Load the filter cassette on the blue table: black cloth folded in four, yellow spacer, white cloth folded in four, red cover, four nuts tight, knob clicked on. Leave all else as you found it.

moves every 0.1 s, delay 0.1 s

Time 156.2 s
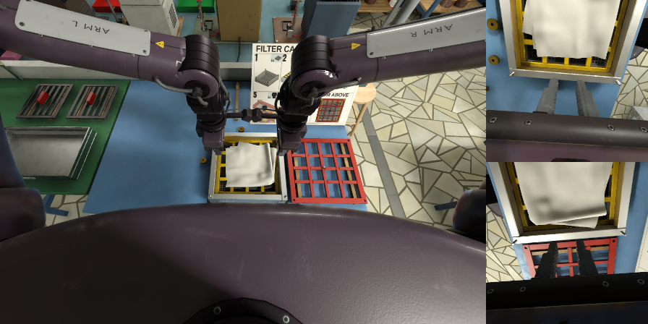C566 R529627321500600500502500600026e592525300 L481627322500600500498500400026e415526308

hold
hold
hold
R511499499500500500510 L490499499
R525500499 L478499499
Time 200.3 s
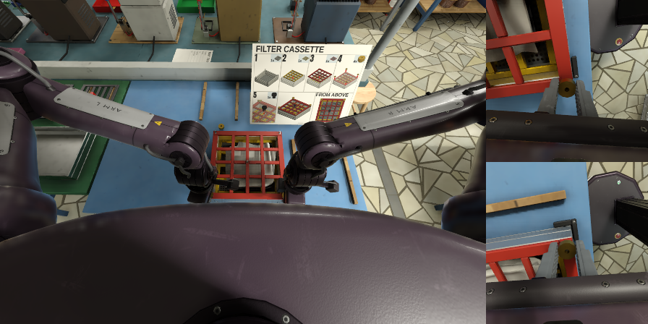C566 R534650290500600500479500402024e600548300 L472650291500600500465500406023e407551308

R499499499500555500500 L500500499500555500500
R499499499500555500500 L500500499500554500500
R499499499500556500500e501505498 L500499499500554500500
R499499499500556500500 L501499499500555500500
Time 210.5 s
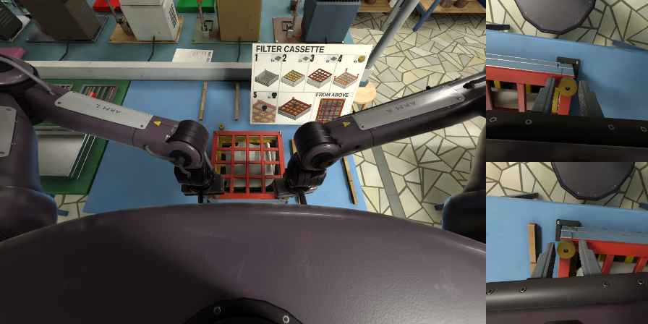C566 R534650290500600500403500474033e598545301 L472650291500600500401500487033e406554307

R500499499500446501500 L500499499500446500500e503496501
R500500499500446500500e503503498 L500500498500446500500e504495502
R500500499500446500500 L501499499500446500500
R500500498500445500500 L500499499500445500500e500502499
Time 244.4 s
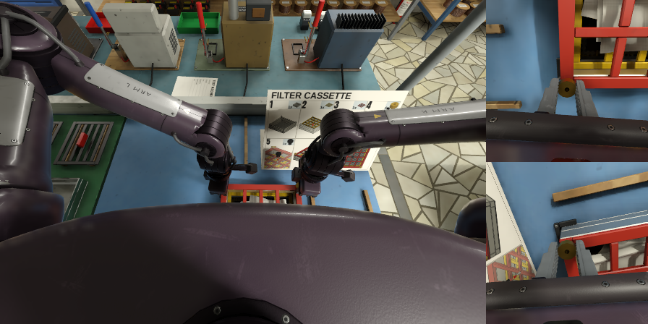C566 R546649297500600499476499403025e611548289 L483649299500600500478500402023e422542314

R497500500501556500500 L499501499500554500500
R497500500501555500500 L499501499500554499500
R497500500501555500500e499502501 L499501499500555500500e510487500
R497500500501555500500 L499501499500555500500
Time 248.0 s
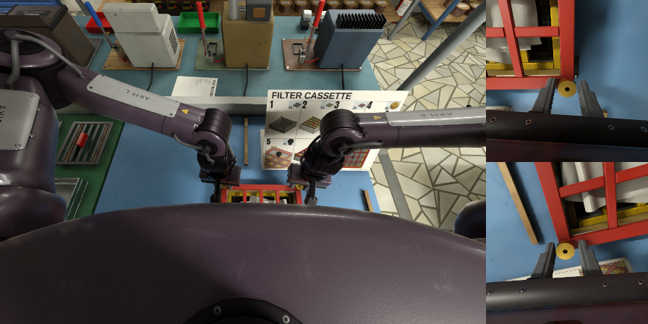C566 R546650297500600500400500508033e612551288 L484650299500600500400500503033e418550312

R499499499500445500500 L500499499500446500500e500500500
R499500499500446500500 L500499499500446500500e502498500
R500500499500446500500 L499500499500446501500
R500499499500446500500 L499500499500445500500e501502499
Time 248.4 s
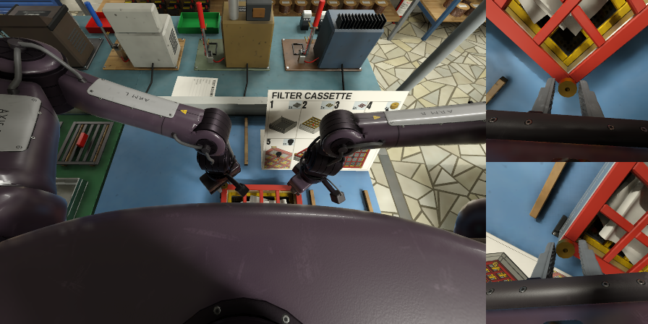C566 R546650297500600500427500432033e611549289 L484650299500600500431500428033e417552312

R499499499500446500500 L499499499500445500500e501497500
R499499499500445500500 L499499498500446500500
R499500499500445500500 L500500499500446500500e501501500
R499500499500445500500 L499500499500445500500e501496501
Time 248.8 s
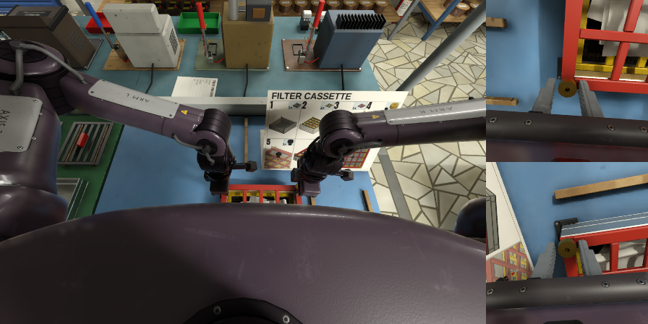C566 R546650297500600500501500400033e610547290 L483650299500600500506500400033e417554312

R500499499500446500500 L499499499500446500500
R500499498500446500500e496491503 L500499499500446500500e498508498
R499499499500449500500 L499500499500449500500
R499499499500468500500 L499500499500468500500
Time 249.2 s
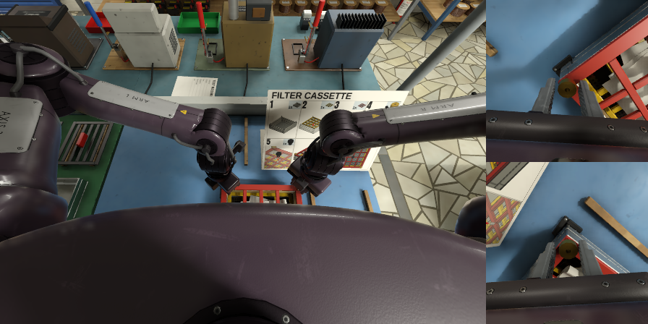C566 R546650297500600500574500433033e609543291 L483649299500600500578500437033e416554312

hold
hold
R500500499500500500483 L500499498500500500483
hold
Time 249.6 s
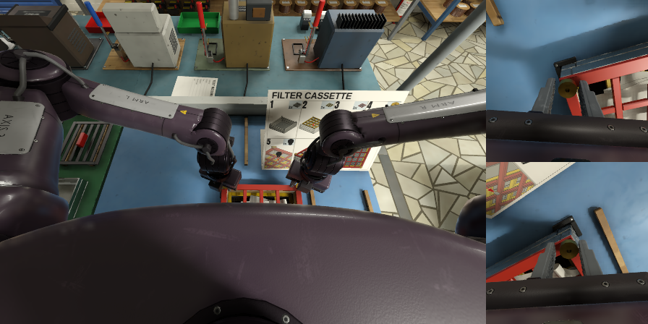C566 R546650297500600500590500457033e609542292 L483650299500600500592500461033e416556311

hold
hold
hold
hold
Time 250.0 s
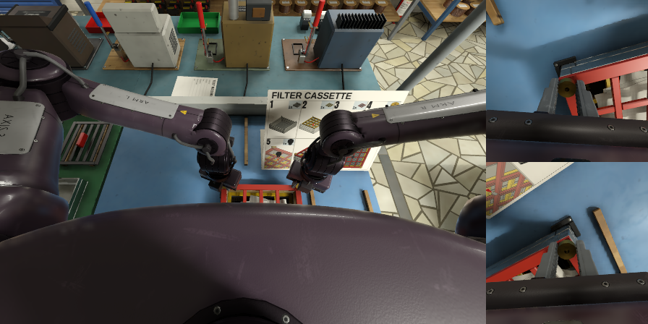C566 R546650297500600499590500457025e609542291 L483649299500600500592500461024e416556311

hold
L500500499500500500490
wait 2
R497499500501523501500 L500500499500523500500
R497499500501547500500 L500500499500546499500e503488502
R498499500500555500500 L500500499500554499500
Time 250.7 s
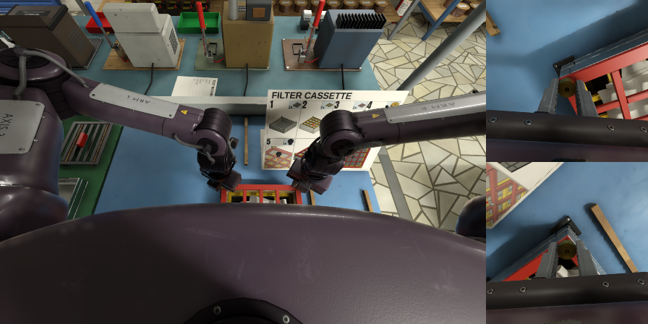C566 R546650297500600499577500437025e609543291 L483649299500600500581500441023e416555312

R498499500501555501500 L500500499500554500500
R498499500501555500500e502506498 L500500499500554500500
R498499500500555500500 L500500499500555499500
R498499499501555500500e501504499 L500500499500555499500e505489503
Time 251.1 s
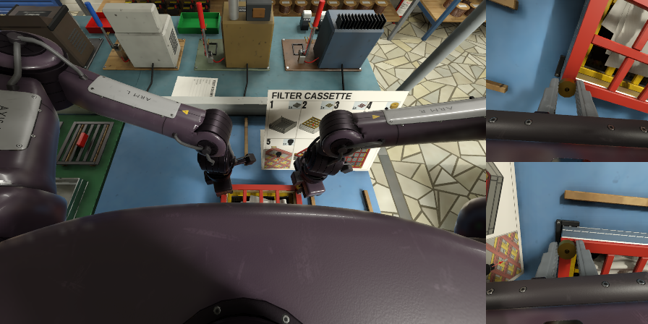C566 R546650297500600500506500400025e610546290 L483650299500600500512500401023e418550313

R498499499501555500500 L500500499500554500500
R498499499500554500500 L500500499500554500500
R498499499501554500500 L500500499500554499500e505486501
R498499499501555500500e502504500 L500500499500554499500
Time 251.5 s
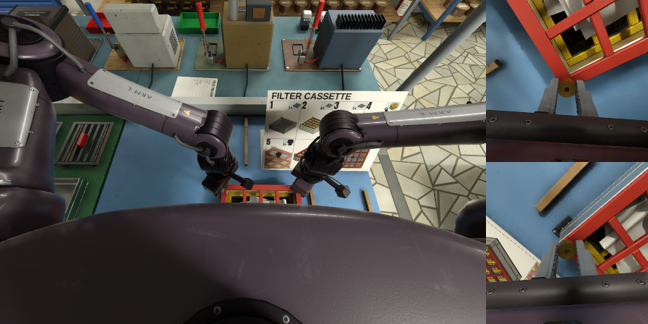C566 R546650297500600500430500428025e611549289 L483650299500600500435500424023e421546313

R498499499500555500500 L500500499500554500500
R498499499500555500500 L500499499500554500500
R497499498501555500500 L500499499500554500500e509486501
R497499498501554500500 L500499499500554500500
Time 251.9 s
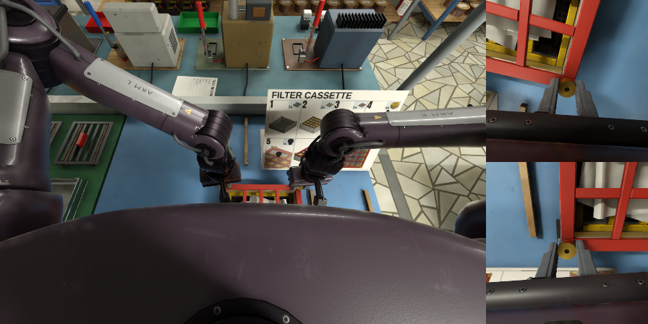C566 R546650297500600500400500504025e612551288 L483649299500600500400500496023e424539314

R497498498500554500500e499503501 L500499499500554500500
R497498498500555500500 L500499499500554500500
R497498498500555500500 L500499499500555500500e512485499
R497498499500555501500 L500499499500555500500e504494500
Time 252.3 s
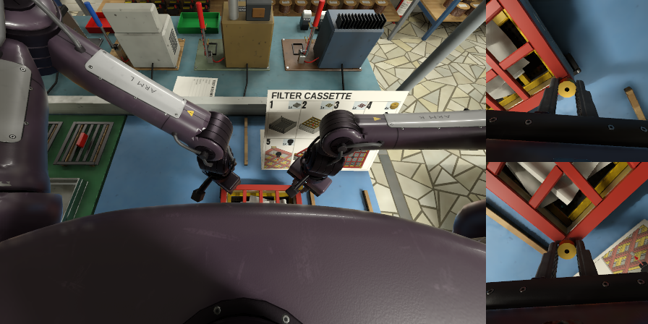C566 R546650297501600500435500576025e612553287 L483650299500600500429500571023e428534314

R497498499500555501500 L500499499500554500500
R496498499500555500500 L500499499500554500500e501499500
R496498499500554500500e500503501 L500499499500554500500e498500500
R496498499500554500500e500502501 L500499499500554499500
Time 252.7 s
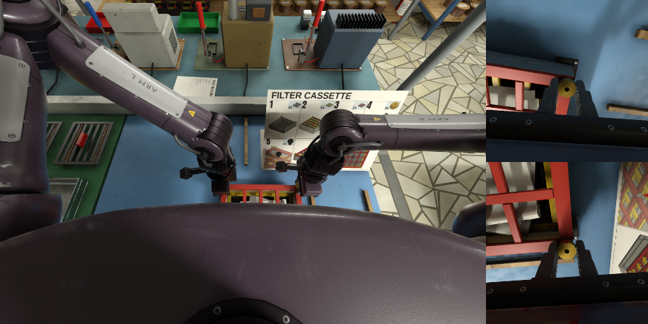C566 R546650297501600500513500599025e613555286 L483649299499600500504500600023e430531314

R496498499500555501500e500502499 L500499499500554499500e500500500
R497498499501555501500e501503499 L500499499500554500500e499502501
R497498499501555500510 L500499499500554500510e498504500
R497498499500555500508 L500499499500555500500
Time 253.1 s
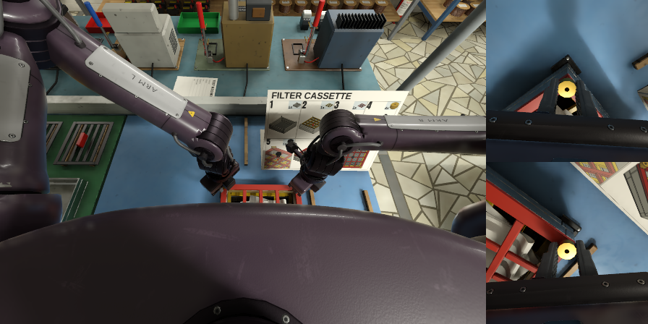C566 R546650297501600499582500557025e613556285 L483650299500600500576500565023e430531313

R497498500500547501500 L500499499499547500500
R497498500501508501500 L500499499500508500500
R499499499501468500500e497496503 L500499499500467500500
R500500499500449499500 L499500499500449500500
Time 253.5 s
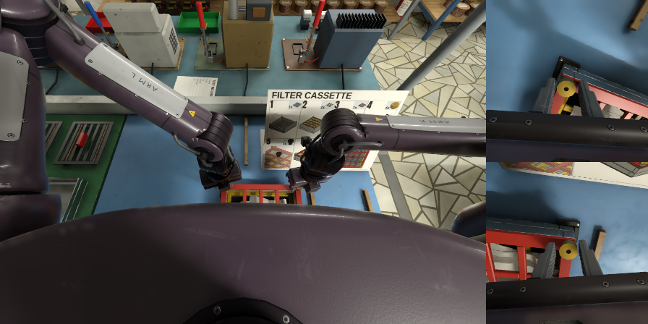C566 R545649297500600500597500526033e614558285 L483649299500600500594500535033e431530314

R499500499500445500500 L498500500500446500500
R499499499500445500500 L498500499500445500500
R500499499500446500500e497493504 L499499499500445500500
R500499498500446500500 L500499499500446500500
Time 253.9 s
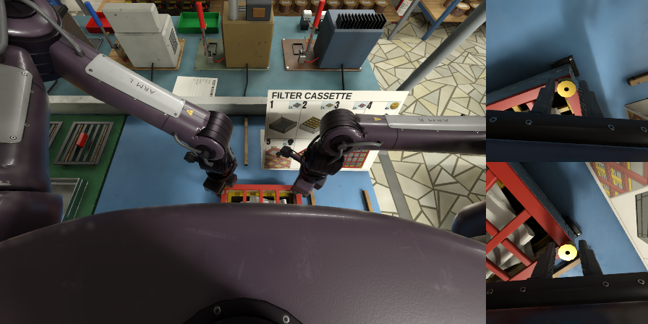C566 R546650297500600500547500588033e614557285 L483650299500600500538500593033e426536314

R499499499501445500500 L499500499500446500500
R499500499501445500500 L499500499500445500500e493512499
R499499499500446500500 L499499499501445500500
R499499499500446500500e498494503 L500499499501446500500
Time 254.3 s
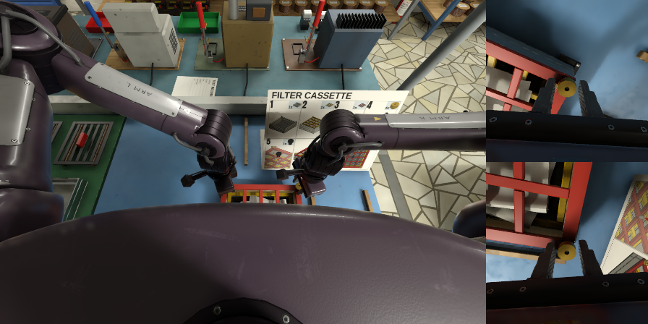C566 R546649297500600500467500594033e613554286 L483649299500600500457500590033e422542314

R499499499500446500500 L500500498500446500500
R499499499500445500500 L499500499500445500500
R500500499500445500500 L499500499500446500500
R500500499501446500500e498493503 L499500499500446500500e496509497
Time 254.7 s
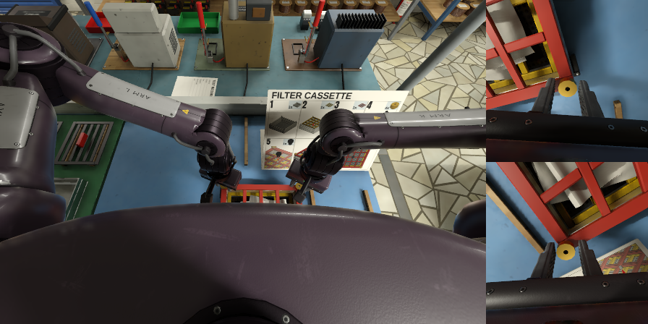C566 R546650297500600500408500539033e612552287 L483649299500600500404500530033e419548313

R499499499501446500500 L499499499500445500500
R499499499500445500500 L500499499500446500500
R499499499500445500500 L500500499500446500500e499502500
R499499499500446500500e498494503 L499500499500445500500e502498500
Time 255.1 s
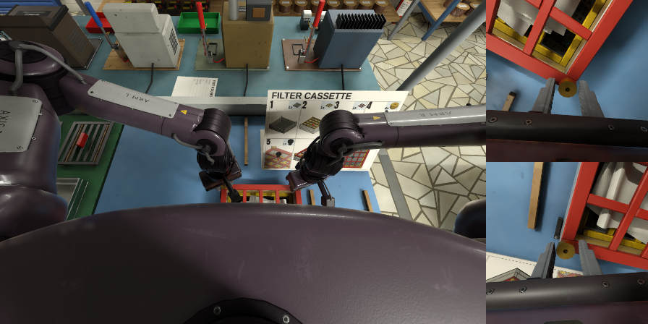C566 R546650297500600500409500459033e612550288 L484650299500600499413500450033e417553312

R500499499500446500500 L499499499500445501500
R500500499500445500500 L500499499500446500500e502499500
R499500499500445500500 L499500499500446500500e501495501
R499499499500446500500e496492504 L499499499500446500500
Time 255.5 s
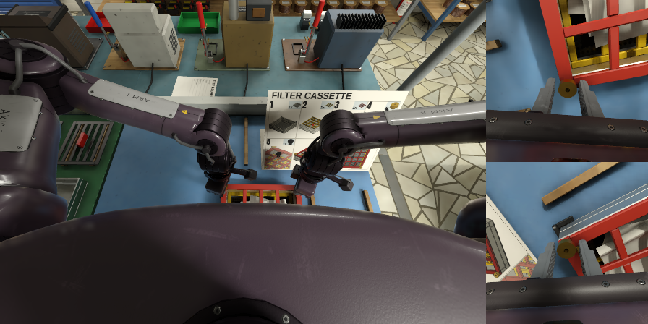C566 R546650297500600500469500405033e611548289 L483650299500600500478500402033e417552312

R499499499500446500500 L500499498500445500500e500501500
R499499499500445500500 L499500499500445500500e501499500
R500500498500446500500 L499500499500446500500
R500499499500446500500 L500499499500446500500e498509498
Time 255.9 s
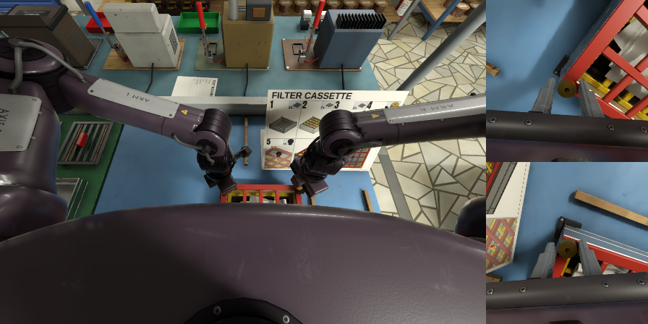C566 R545650297500600500549500413033e610544291 L483650299500600500558500418033e417552312

R499499499500449500500 L500499499500449500500
R499499499500468500500 L499500499500468500500
L499500499500489500500
R500500499500499500500
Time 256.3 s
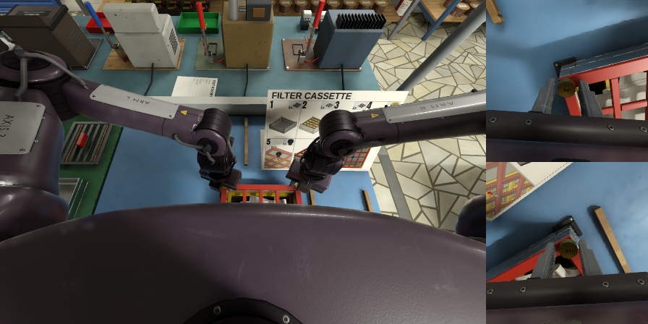C566 R545650297500600500589500455033e609543292 L483650299500600500593500464033e416556311

R500500499500500500483 L500499499500500500483
hold
L499500499
L499500499
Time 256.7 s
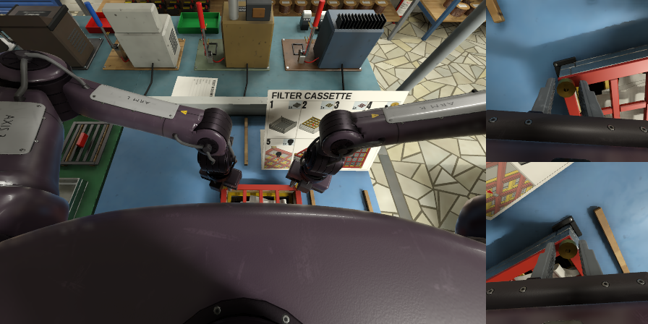C566 R546650297500600499589500455033e609543291 L484650299500600500594500465033e416556311

hold
hold
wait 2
R498499500501523500500 L500499499500524499500e501492501
R498499500501546500500 L500499499500547499500
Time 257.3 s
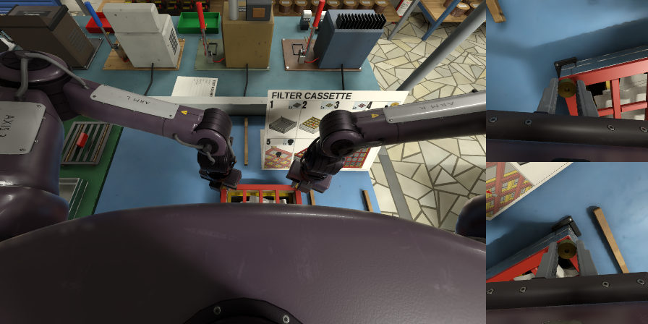C566 R546650297500600499589500455025e609543291 L483650299499600500594500465025e416556311

R498499500500554500500 L500499499500554499500
R499499499500555500500e502504498 L500499499500554499500
R499499499500555500500 L500499499500554500500e506487503
R499499499500554500500 L500499499500554500500
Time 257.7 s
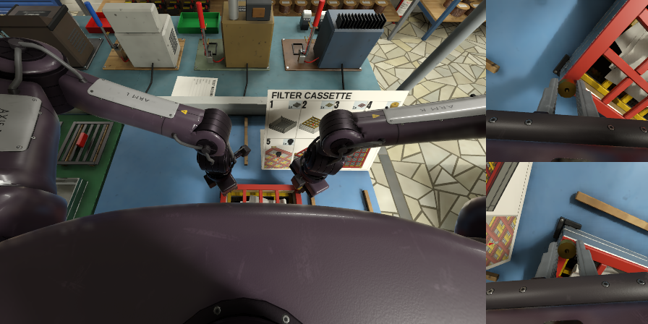C566 R546650297500600500534500406025e610545290 L483650299500600500543500410025e417551312

R499499499500554500500 L500499499500554500500
R499499499500555500500 L500499499500555499500e506487502
R499499498500555500500 L500499499500555499500
R499499498500555500500 L500499500500555500500
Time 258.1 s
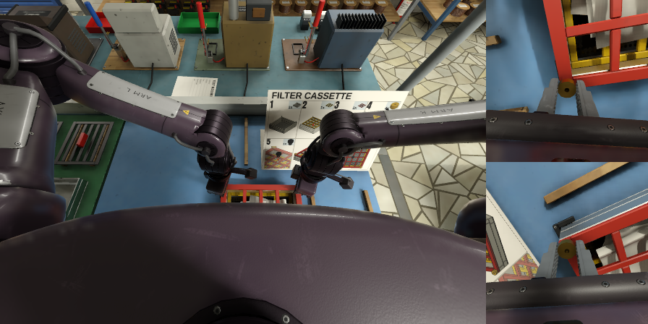C566 R546650297500600500454500411025e611548289 L483650299500600500463500407025e420546313

R499499498500555500500 L500499500500554500500
R499499498500554500500e499503502 L500499500500554500500e508486502
R498499498500554500500 L500499500500555500500
R498499498500554500500 L500499500500555500500
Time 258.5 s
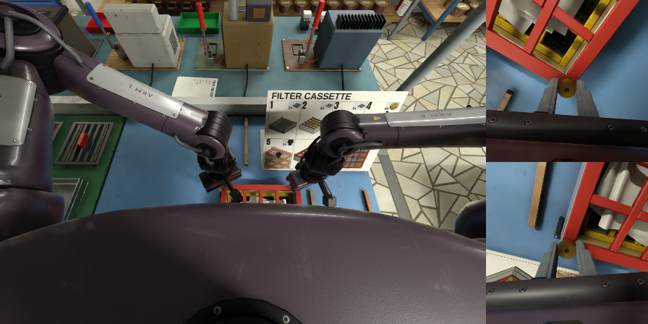C566 R546650297500600500403500474025e612550288 L483650298500600499407499464025e423541314

R498499498500555500500 L500499500500554499500e509485500
R498499498500555500500 L500499500500554499500
R497499498500554500500 L501499500501555499500
R497499498500554500500e497503502 L501499500501555499500
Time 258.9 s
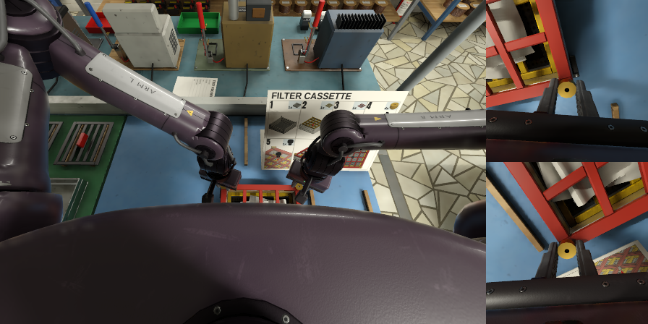C566 R546650297500600500416500554025e613553287 L483650298499600499411500545024e427535314

R497498498500554500500 L501499500500554499500e505495499
R497498498500555500500 L501499500500554499500
R497498498500555500500 L501499500500554499500e500499500
R497498498500555501500 L500499499500555500490e497501501
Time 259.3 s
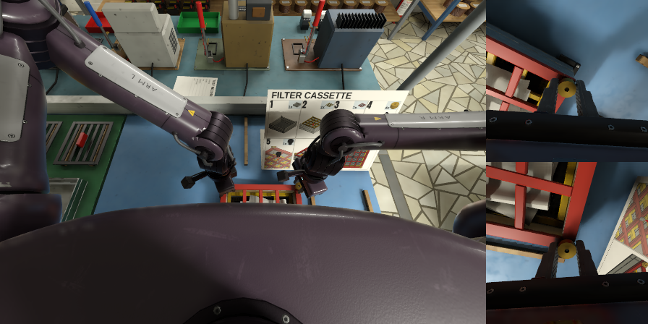C566 R546650297501600500482500598025e613554286 L483650299500600500472500596024e430531313

R497498499500554501500 L500498499500555499500e497503500
R497498499500554500500 L500498499500555499500e499501499
R497498499500554500500 L500498499500554500500e500497500
R497498499500555501510 L500498500500554500510e499500500
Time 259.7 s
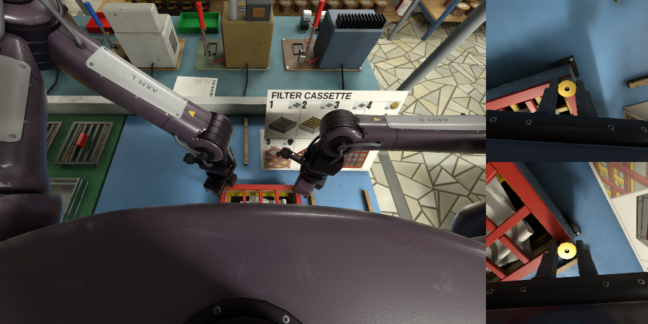C566 R546650297501600500561500580025e613556286 L483650299500600500552500585023e430531314

R497498499500555501508 L500498500500555500500
R497498499500547500500 L500498500500547499500
R497498500500508500500 L500498500500509500500
R498498500500467500500e499496503 L499499499500468500500
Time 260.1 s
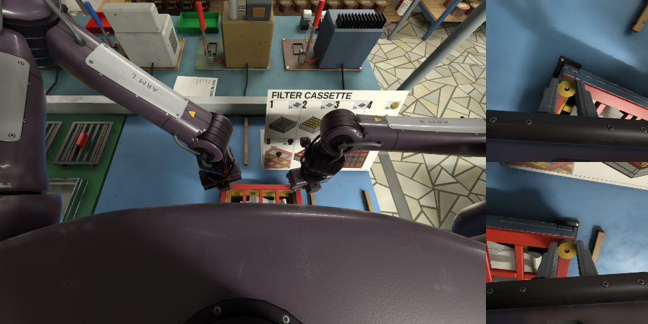C566 R546650297500600499599500513025e614558285 L483650299500600500597500523028e431529313

R499499499500449500500 L498500499500449500500
R498499499500446500500 L498500499500445500500
R499500499500446500500e499493504 L499500498500445500500
R500500499500445500500 L499500499500445500500
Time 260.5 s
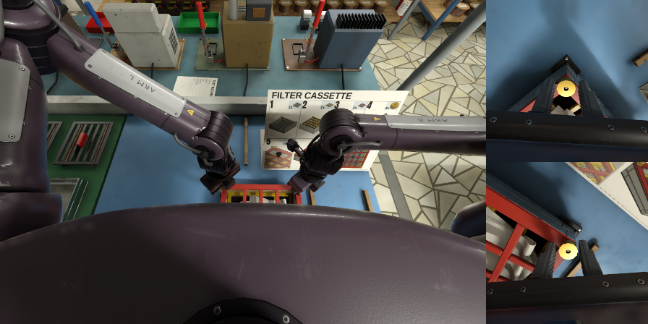C566 R545649297500600499572500569033e613557286 L483649299500600500565500576033e427534314

R500499499500445500500 L500499499500445500500
R499499498500446500500 L500499499500446500500
R499499499500446500500 L499500499500446500500e493512499
R499499499500445500500e498495503 L499500499501446500500
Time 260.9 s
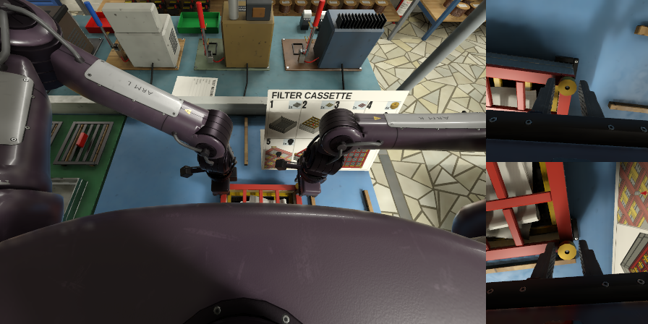C566 R545650297500600500498501600033e613555286 L484649299500600500487500599033e423541314

R500499499501445500500 L499499499501445500500
R500500499501446500500e500493502 L499499499500445500500
R499500499500446500500 L499500499500446500500
R499499499500445500500 L500500499500446500500
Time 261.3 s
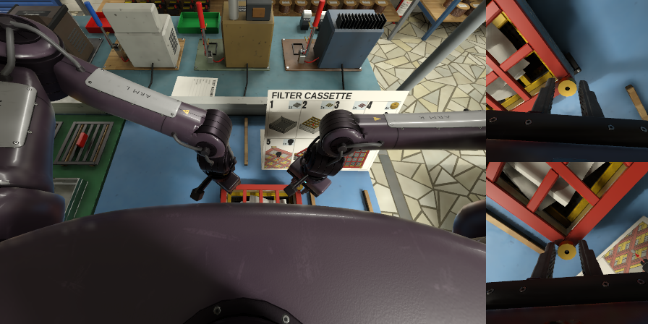C566 R546650297500600500425500566033e613553287 L483649299500600500418500557033e420546313

R499499499500445500500 L500500499500446500500e497511498
R499499499500446500500 L499499499500445500500
R499499499500446500500e498492504 L499499499500445500500
R499499499500445500500 L499500498500446500500e500503499
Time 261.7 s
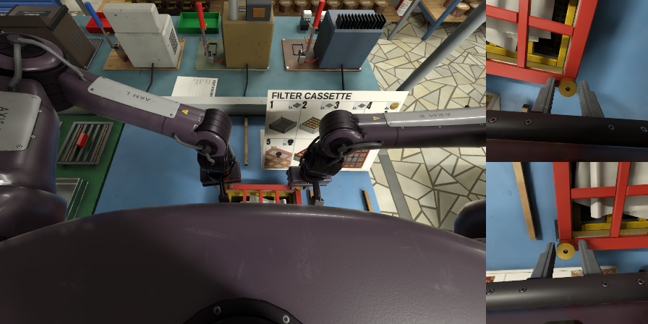C566 R545650297500600500401500489033e612551288 L483650299500600500402500479033e417552312

R499499499500445500500 L499500499500446500500e503497500
R500500499500446500500 L500499499500446500500
R500500499500446500500 L500499499500446500500e500500500
R500499498500446500500 L499500499500445500500e502495501
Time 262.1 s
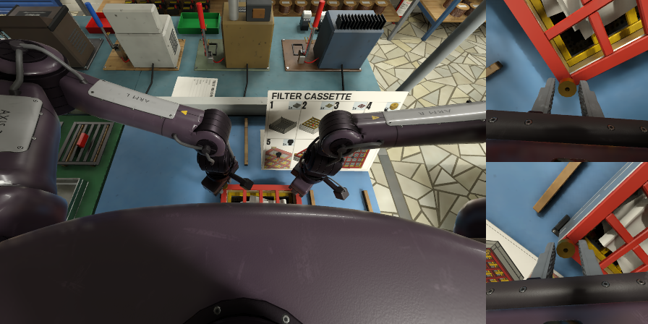C566 R545650297500600500441500419033e611548289 L484650299500600500449500414033e417553312

R499499499500445500500 L499499499500445500500
R499499499500445500500 L500499498500446500500e499502500
R499499499500446500500 L499500499500446500500e501497501
R499499499500446500500e497493503 L499500499500446500500
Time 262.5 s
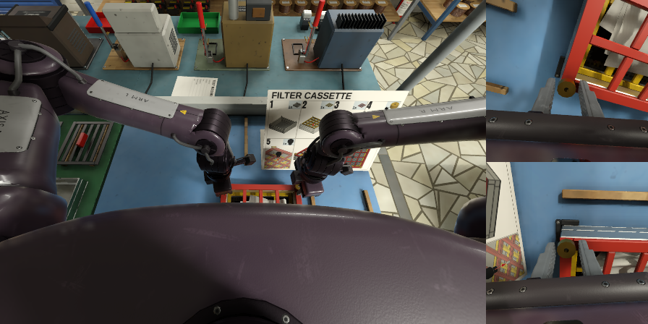C566 R546650297500600500520500402033e610546290 L483649299500600500530500404033e417552312

R500500499500446500500 L500500499500445500500
R500499500500449500500 L500500499500449500500
R499499499500468500500 L499500499500469500500
R499499498500489500500 L499499499500489500500
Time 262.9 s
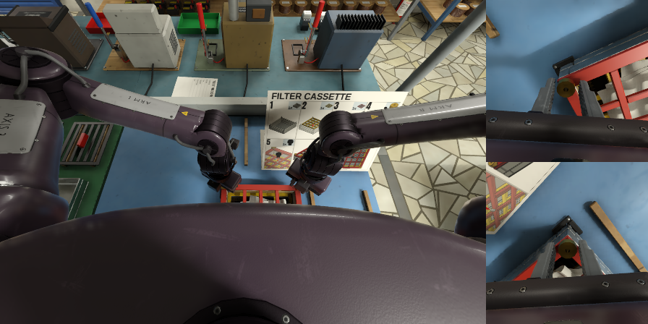C566 R546650297500600500584500446033e609544291 L484650299500600500589500455033e416556312

hold
R500500499500500500483 L500499499500500500483
hold
hold
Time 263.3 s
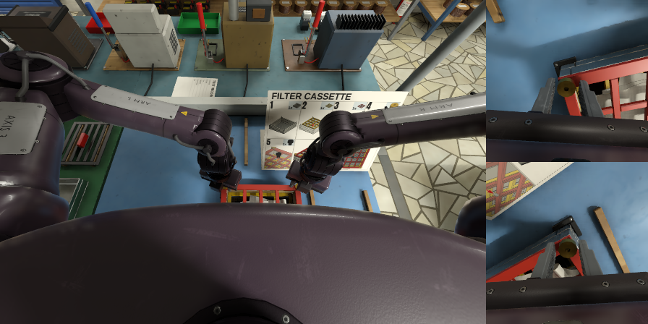C566 R546650297500600500589500455033e609544291 L483650299500600500593500464033e416556311

hold
hold
hold
hold
L500500498500500499490
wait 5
R498499500500523500500e500500500 L500500498500523499500
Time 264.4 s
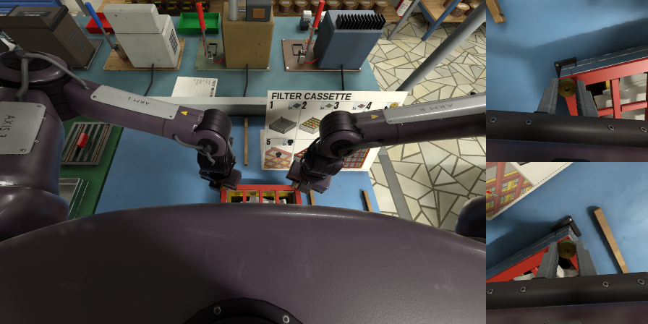C566 R546650297500600500589500455024e609544291 L483650299500600500593500464024e416556311

R498499500500547500500 L500500498500546500500e503490503
R498499500500555500500 L500500498500554500500
R499499499500555500500 L500500498500555500500
R499499499500555500500e502505498 L500500499499555500500e504487503
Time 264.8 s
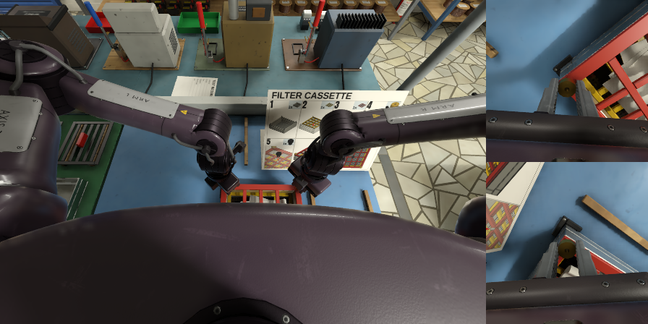C566 R546650297500600500553500415024e610545290 L483649299500600500561500421024e417552312

R499499499500555500500 L500500499499555500500
R499499499500555500500 L500500499500554500500
R499499499500555500500 L500499499500554499500e504488501
R499499498500554500500e501503500 L500499499500554499500
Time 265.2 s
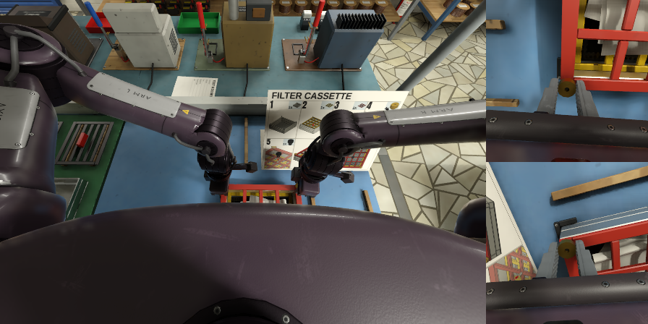C566 R546650297500600500473500404024e611548289 L483650299500600500483500401024e419548313

R499499498500554500500 L500499499500554500500
R499499498500555500500 L500499499501555500500e509486502
R498499498500555500500 L500499499501555499500
R498499498500554500500 L500499500500554499500
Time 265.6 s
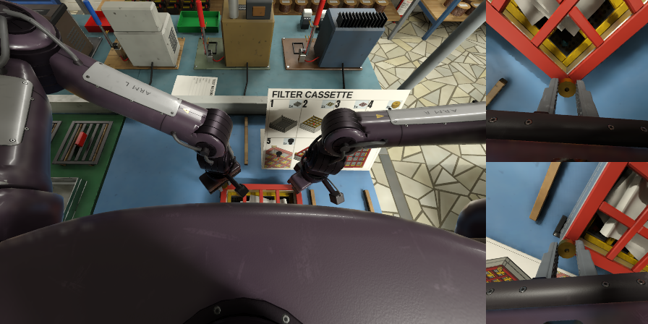C566 R546649297500600500410500455024e612549288 L483649298500600500416499446024e422541313

R498499498500555500500 L500499500500554500500e509485501
R498499498500555500500 L500499500500555500500
R498499498500554500500 L500499500500555500500
R498498498500554500500 L501499500500554499500
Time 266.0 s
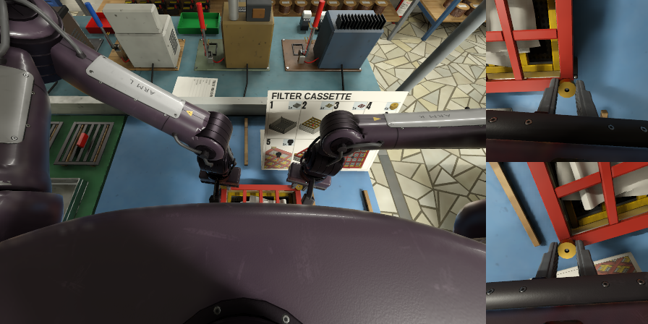C566 R546650297500600501407500536024e612552287 L483650298499600499403500525023e426536314

R498498498500555500490e500504500 L501499500500554499500e512485498
R498498499500555500500 L501499500500555499500e505493499
R498498499500555501500 L501499500500555499500
R497498499500555501500 L502499500500554499500e498503500
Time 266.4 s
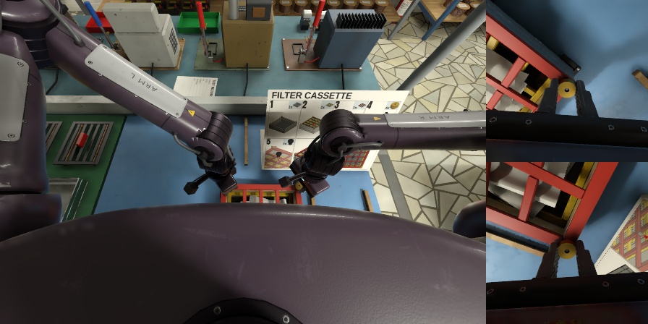C566 R546650297501600500463500593023e613554287 L483649299499600500453500588023e430531314

R497498499500554500500 L502499499500554499500
R497498499500554500500e500502500 L502499499500554499500e498502500
R497498499500555501500 L502499499500555499500e496502501
R497498499500555501500 L502499498500555499500
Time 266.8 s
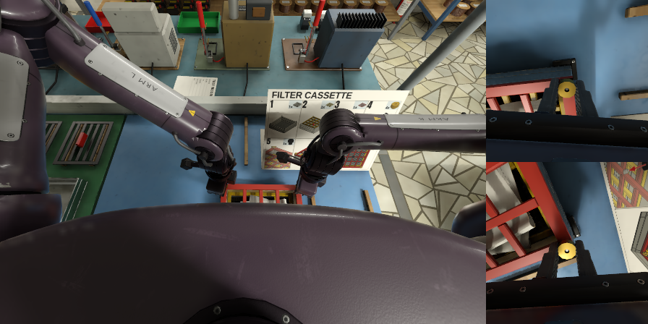C566 R546650297501600499544500590023e613556286 L483649299499600500533500594023e430531313

R497498499501555500510 L502499498499555499510e498500500
R497498499501554500500 L501499498499554499500
R497498499500547501500 L501499498499547499500
R497498499500509501500 L501499498500509500500
